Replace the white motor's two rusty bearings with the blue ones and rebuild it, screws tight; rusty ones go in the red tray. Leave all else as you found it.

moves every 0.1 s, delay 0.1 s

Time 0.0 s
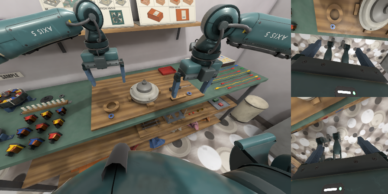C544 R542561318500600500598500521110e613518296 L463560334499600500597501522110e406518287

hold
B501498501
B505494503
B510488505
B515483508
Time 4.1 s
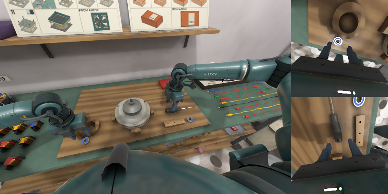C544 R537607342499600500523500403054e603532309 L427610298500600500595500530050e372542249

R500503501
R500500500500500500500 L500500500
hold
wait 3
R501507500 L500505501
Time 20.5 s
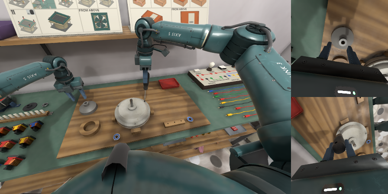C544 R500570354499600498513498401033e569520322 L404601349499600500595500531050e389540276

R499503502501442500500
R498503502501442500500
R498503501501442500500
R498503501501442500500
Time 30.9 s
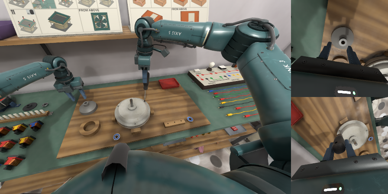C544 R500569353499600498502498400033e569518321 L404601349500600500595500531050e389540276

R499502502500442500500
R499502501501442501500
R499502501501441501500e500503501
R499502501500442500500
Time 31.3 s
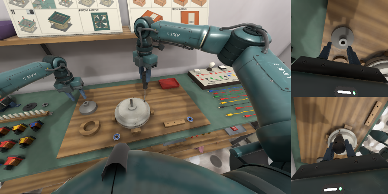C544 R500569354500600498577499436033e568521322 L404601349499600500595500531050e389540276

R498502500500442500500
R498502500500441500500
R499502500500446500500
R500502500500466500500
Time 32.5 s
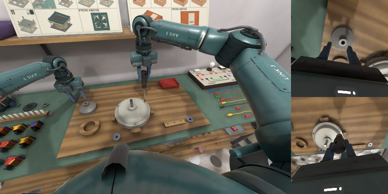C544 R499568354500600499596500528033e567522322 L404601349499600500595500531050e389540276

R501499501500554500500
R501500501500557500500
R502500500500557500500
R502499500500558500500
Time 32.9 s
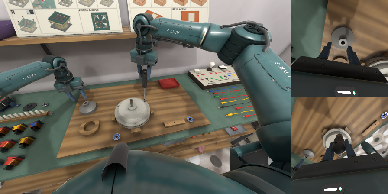C544 R499567354500600498587500451033e567520322 L404601349500600500595500531050e389540276

R502500499500558500500
R501500499500557499500e501493498
R501500499500557499500
R500499499500557500500
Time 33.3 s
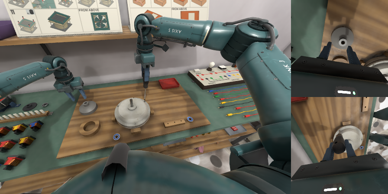C544 R500567354499600499520499402033e568518321 L404601349499600500595500531050e389540276

R500500498500558500500
R500500498500558500500e501492498
R500500498500557500500
R500499499500557500500
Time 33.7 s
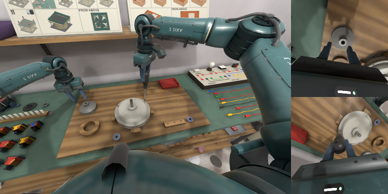C544 R500567353499600499439498421033e569515320 L404601349500600500595500531050e389540276

R499500499500557500500
R499500499500558499500e497490497
R498500498500558499500
R498499499500557500500
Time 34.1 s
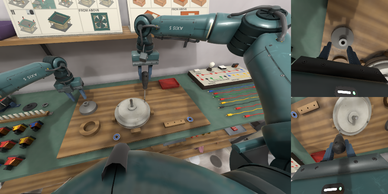C544 R500567353499600500400499495033e569512319 L404601349499600500595500531050e389540276

R499500500500557500500
R499500500500558500500
R498500500500558500500e495489496
R498500501500554500500
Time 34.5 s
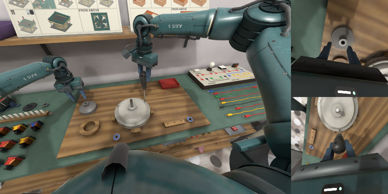C544 R499567352499600500430499572033e567509318 L404601349499600500595500531050e389540276

R499505501500534500500
R500509500499508500500
R501508499500478500500
R502503499500455500500
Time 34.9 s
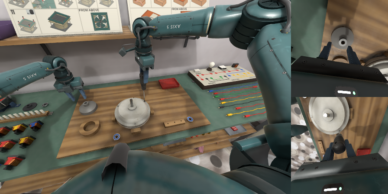C544 R499569353499600500459500591033e566507318 L404601349499600500595500531050e389540276

R502503500500445500500
R502503501500442500500
R502503501500441500500
R502503501500442500500
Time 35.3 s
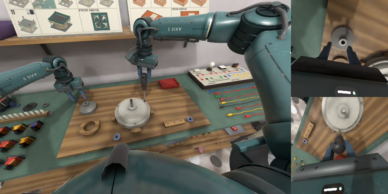C544 R499569352499600500406499534033e568510319 L404601349499600500595500531050e389540276

R502503501500441501500e504507502
R502503502500442501500
R502502502500442500500
R501502502501441500500
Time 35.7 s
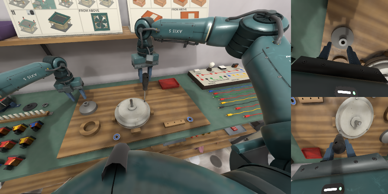C544 R500570353499600499413498451033e569514320 L404601349499600500595500531050e389540276

R501502502501441500500
R501502502500441500500
R500502503500441500500
R500502502500442500500
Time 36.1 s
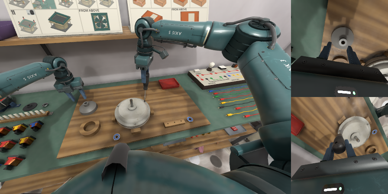C544 R500569353499600498480498402033e569517321 L404601349499600500595500531050e389540276

R499502502500442500500e500504500
R499502502500442501500
R499502501500441500500
R499502501501441500500
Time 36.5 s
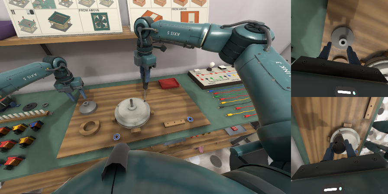C544 R500569354500600498561499421033e568519321 L404601349499600500595500531050e389540276

R499502500500441501500
R499502501500442501500
R499502500500441500500
R499502500500445500500e500502500
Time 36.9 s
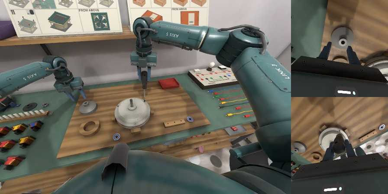C544 R499569354500600498600500494033e567522322 L404601349499600500595500531050e389540276

R499502500500465500500
R500502500500487500500
hold
hold
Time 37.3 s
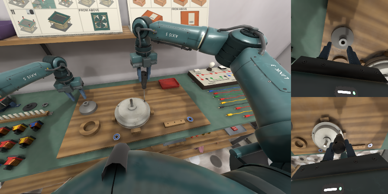C544 R499569354500600499594500535033e567522322 L404601349500600500595500531050e389540276

R500497500
R500492500500504500500
R501492500500524500500
R501496500500545500500
R502499501500555500500
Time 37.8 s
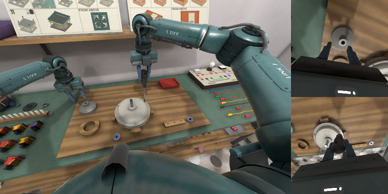C544 R499567354500600499598500521033e567521322 L404601349500600500595500531050e389540276

R502500501500557500500
R502500500500557500500e503493498
R501500500500558499500
R501499500500558499500
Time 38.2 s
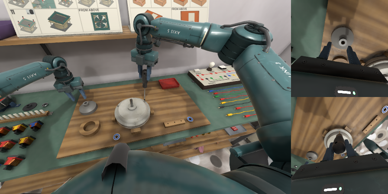C544 R500567354499600498581500442033e568519321 L404601349499600500595500531050e389540276

R501500499500557500500
R501500499500557500500
R501500498500557500500e501492498
R500500498500558500500
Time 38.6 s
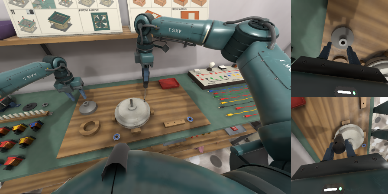C544 R500567354499600498509498400033e568517321 L404601349499600500595500531050e389540276

R500500498500557500500
R500500499500558500500
R500500499500558499500
R499499498500557499500e498490497
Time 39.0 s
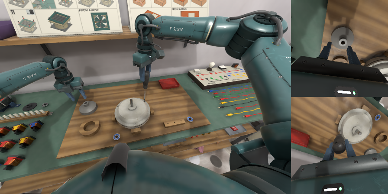C544 R500567353498600499430498428033e569514320 L404601349499600500595500531050e389540276

R498499498500557500500
R499499499500558500500
R499500500500557500500
R498500500500557500500e496490497
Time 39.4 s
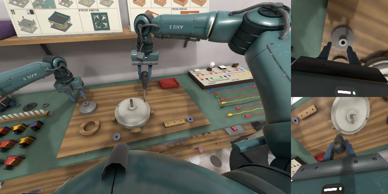C544 R500567352499600500400499506033e568510319 L404601349499600500595500531050e389540276

R498500500500557500500
R499500500500558499500
R499500501499553500500
R499505501500533500500
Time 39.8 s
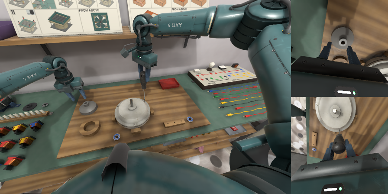C544 R499567352500600500439499579033e566507317 L404601349499600500595500531050e389540276

R500509500500509500500
R501508499500478500500
R501503499500455500500
R502503500500444500500e504507502
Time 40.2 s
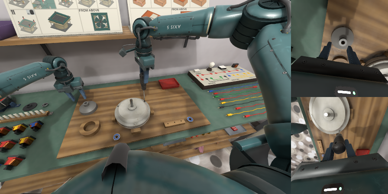C544 R499569353499600500452499588033e566507318 L404601349500600500595500531050e389540276

R502502500499442500500
R502502500500442500500
R502503500500442500500
R502502501500441500500
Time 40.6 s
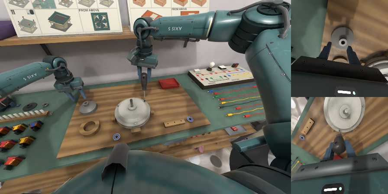C544 R499569352499600500403499524033e568510319 L404601349500600500595500531050e389540276

R502502502500441500500
R502502502500441500500
R502502502500441500500
R501502502500442500500e500507502
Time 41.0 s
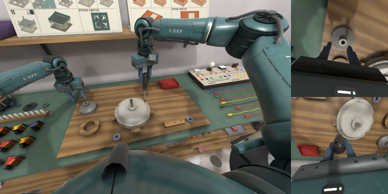C544 R500569353499600499419498442033e569514320 L404601349500600500595500531050e389540276

R501502502500442500500
R500502502500442500500
R500502502500442500500
R499502502501442500500e498503501
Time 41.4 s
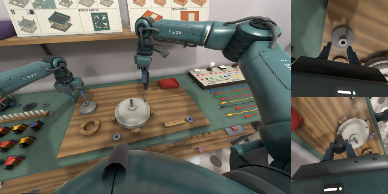C544 R500569353499600498491498400033e569517321 L404601349500600500595500531050e389540276

R499502502501442500500
R499502502500441500500
R499502501500441500500
R499502501500441501500
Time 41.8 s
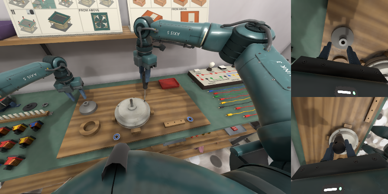C544 R500569354500600498569499428033e567519322 L404601349500600500595500531050e389540276

R499502500500442501500
R499502500500442500500
R499502499501445500500
R499502500500466500500
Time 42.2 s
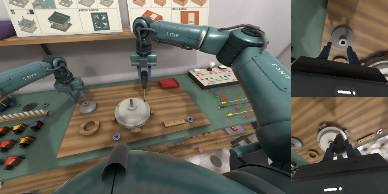C544 R499569354500600499600500505033e567522322 L404601349499600500595500531050e389540276

R500502501500487500500
hold
hold
R500497500
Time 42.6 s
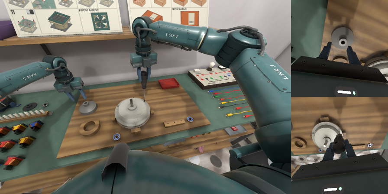C544 R499569354500600499594500535033e567522322 L404601349500600500595500531050e389540276

R501492500500503500500e501492498
R501492500500523500500
R501496501500545500500
R501500501500555500500
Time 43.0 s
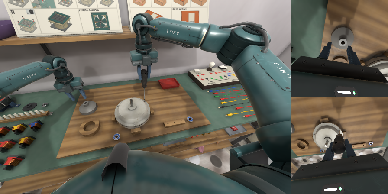C544 R499567353500600499598500521033e567520322 L404601349500600500595500531050e389540276

R501500501500558500500
R502499500500557500500
R502499499500557500500e503493498
R502500499500558500500
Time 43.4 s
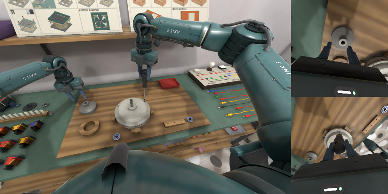C544 R500567354500600498581499442033e567519321 L404601349500600500595500531050e389540276

R501500499500557500500
R501500499500557500500
R500500499500558499500
R500500498500558499500e500491497
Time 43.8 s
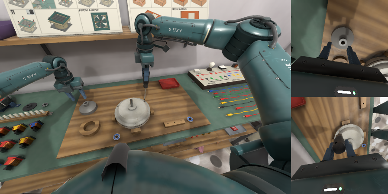C544 R500567353499600499509499400033e569516321 L404601349499600500595500531050e389540276

R500500498500557500500
R500499499500557500500
R499499499500557500500
R499500499500557500500
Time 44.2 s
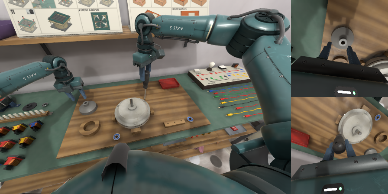C544 R500567353498600499430498428033e569513320 L404601349500600500595500531050e389540276

R499500498500557500500e498490497
R499500499500557500500
R498499500500557499500
R498500500499558499500
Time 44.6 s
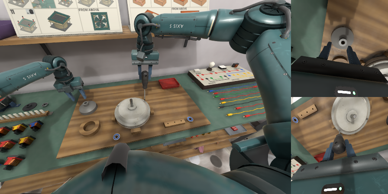C544 R500567352498600500400498505033e568509318 L404601349500600500595500531050e389540276

R498500500500558500500
R499500500500558500500e496488496
R499500500500554500500
R499505500500534500500
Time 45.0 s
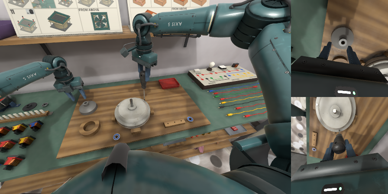C544 R499567352499600500439500579033e566506317 L404601349499600500595500531050e389540276

R500510500500509500500
R501508500500478500500
R501503500500454500500
R502503500500444500500
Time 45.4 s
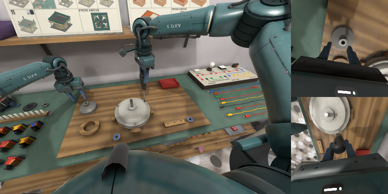C544 R499569353499600500452499588033e566506317 L404601349499600500595500531050e389540276

R502503500500442500500
R502503500500442500500
R502503501500441500500
R502503501500441500500e503508502
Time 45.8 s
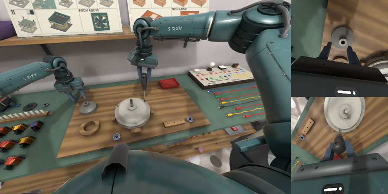C544 R499569352499600500403499524033e568510319 L404601349499600500595500531050e389540276

R502503502500442500500
R502503502500441500500
R502503502500442500500
R501503502500441500500
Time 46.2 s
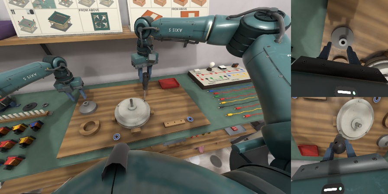C544 R500569353499600499419499442033e569513320 L404601349500600500595500531050e389540276

R501503502500442500500
R500503502500442500500e499506502
R500503502500442500500
R500503502500441500500
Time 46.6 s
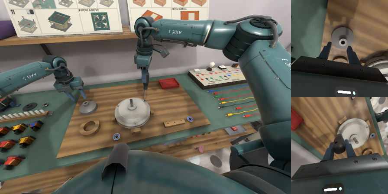C544 R500569353499600499491499400033e569516321 L404601349500600500595500531050e389540276

R500503502500441500500
R499503502500441500500
R499502501500442500500
R499502501500441500500e499504501
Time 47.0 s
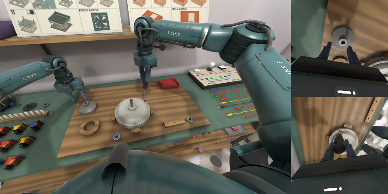C544 R500569354500600499569499428033e568519322 L404601349499600500595500531050e389540276

R499502500500441500500
R499502500500441500500
R499502500500442500500
R499502499500442500500
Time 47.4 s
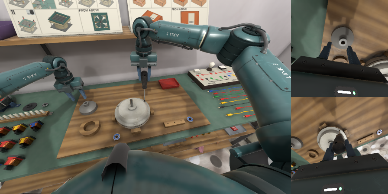C544 R499569354500600499600500506033e567521322 L404601349499600500595500531050e389540276

R500502499500445500500
R500502500500465500500
R500502500499487500500
hold
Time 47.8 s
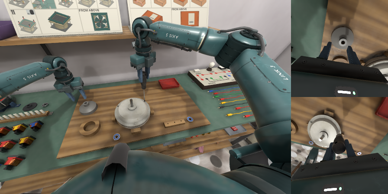C544 R499569353500600500572500570033e567523322 L404601349499600500595500531050e389540276

R501502500500499500500
hold
hold
R500497500e500495499
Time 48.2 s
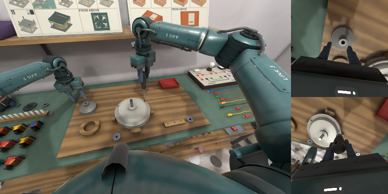C544 R499569353500600500570500571033e567523322 L404601349500600500595500531050e389540276

R500491500500502500500
R501486501500516500500
R501484501500532500500
R499485500500544500500
